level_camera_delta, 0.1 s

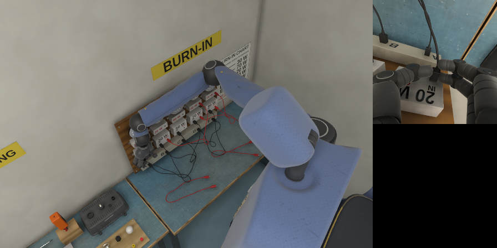R -343 1266 907, -15 97 17, -58 5 -81, 8, tips 0 -15 159, 15 14 158, -15 17 162. Base. Camera 1424, -6 73 68, 100 8 0

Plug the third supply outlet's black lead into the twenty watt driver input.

R494499506500500500492t500514491i500493497m500483492 B500500500
